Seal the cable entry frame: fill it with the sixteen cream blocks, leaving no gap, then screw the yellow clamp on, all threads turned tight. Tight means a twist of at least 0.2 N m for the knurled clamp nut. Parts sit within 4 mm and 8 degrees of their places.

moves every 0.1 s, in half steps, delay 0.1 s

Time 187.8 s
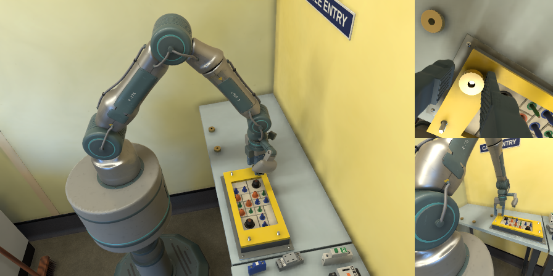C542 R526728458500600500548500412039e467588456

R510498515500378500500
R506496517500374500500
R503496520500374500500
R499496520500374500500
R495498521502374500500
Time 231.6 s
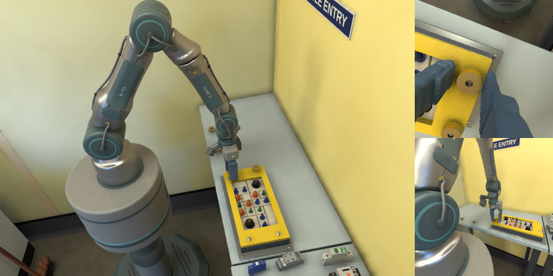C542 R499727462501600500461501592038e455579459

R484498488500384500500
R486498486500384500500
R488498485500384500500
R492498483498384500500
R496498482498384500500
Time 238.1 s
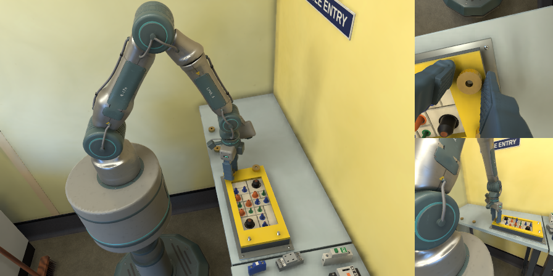C542 R501728463501600500513500599038e456580459

R480498499500376500500
R479496493500376500500
R482496488500374500500
R484498486500374500500
R488500483500374500500
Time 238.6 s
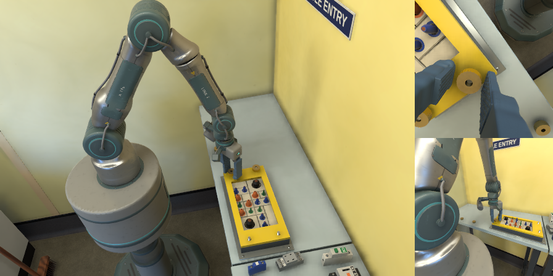C542 R497728461501600500417501556038e454578458

R492498483500376500500
R495498480500376500500
R500498482500374500500
R504498483498374500500
R508498485498374500500
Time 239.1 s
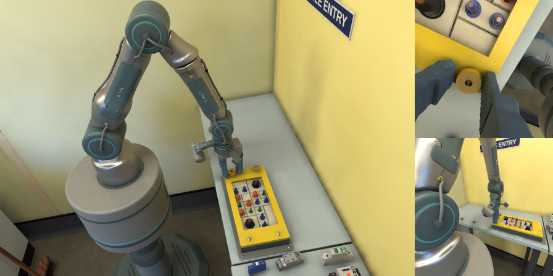C542 R497728456501600501413501450038e454578455

R511498489498382500500
R508498497500424500500
R505498505500470500462
hold
hold
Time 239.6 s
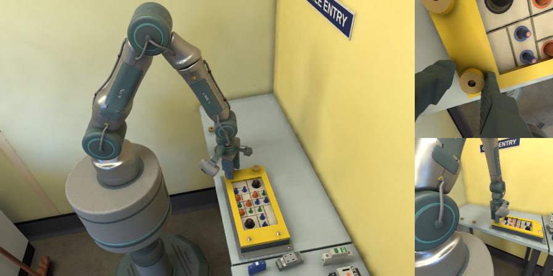C542 R499728455500600500454500411036e455579454

hold
R498498500500504498500
R496498502500524498500
R495498505500550500500
R491498507500580500500
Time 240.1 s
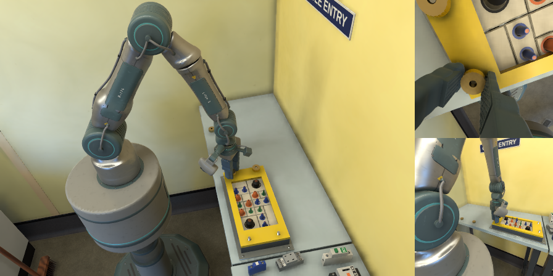C542 R498728456500600500439500421027e455579455

R491498509500604500500
R491498511500616500500
R494498513502618500500
R496498513502618500500
R500498512502620500500
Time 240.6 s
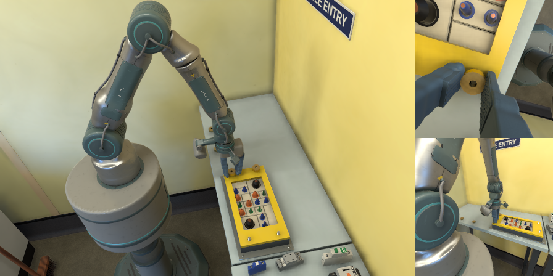C542 R497728459501600500400501507027e455579456

R502498512502620500500
R503498512500620500500
R505498509500620500500
R507498507502620498500
R509498505502618498500
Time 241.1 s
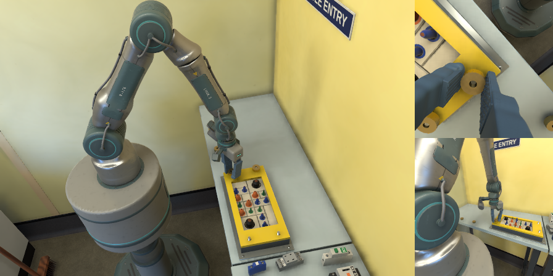C542 R499728461500600500457500591027e456579458

R508498503500620498500
R510498499500620500500
R508498497500620500500
R507498495500618500500
R505498493500620500500
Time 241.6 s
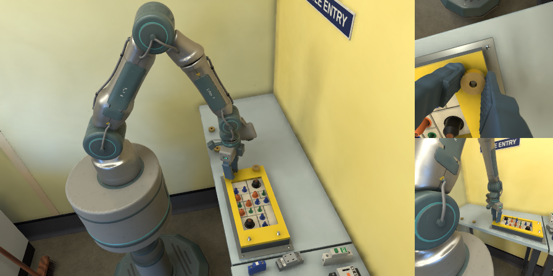C542 R503728461500600500558499582026e457580458

R505498489500620500500
R503498490500620500500
R498498488498618500500
R497498488498618500500
R495498489500620500500
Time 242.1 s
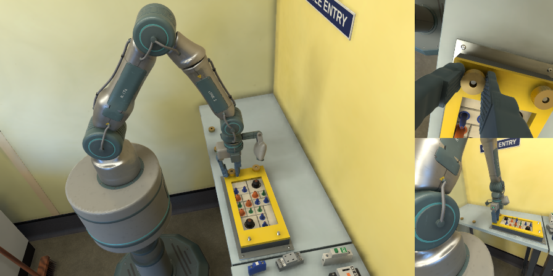C542 R504728458501600500599499490026e458581456

R491498489500620500500
R489498491498620500500
R487498494500616502500
R487498496500596502500
R490498497500570500500
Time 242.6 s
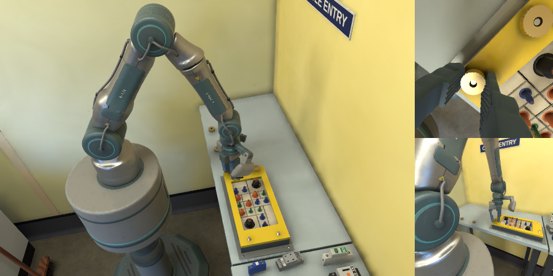C542 R502728455501600500545500411026e457580454

R494498501500538502500
R496498501
R498498502500502500500
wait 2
R498498502500500500512
hold
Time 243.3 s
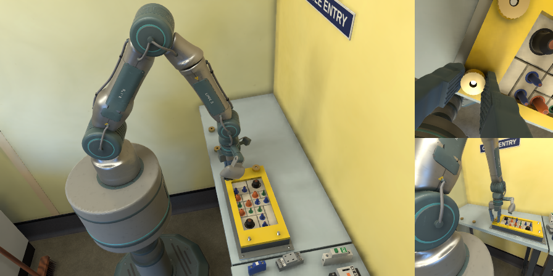C542 R501728455501600500529500404026e457580454

hold
hold
R498498500500496500500
R502496498500482500500
R505496495500462500500
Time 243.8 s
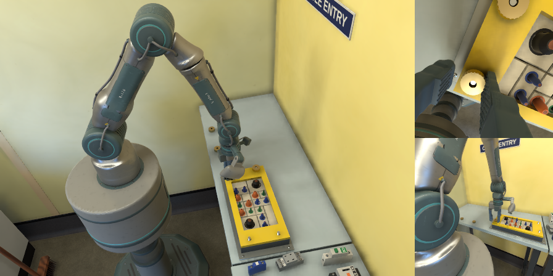C542 R502728455501600500531500405039e457580454

R510496499500426500500
R511498507500394500500
R510498515500378500500
R506498519500376500500
R505498520500374498500
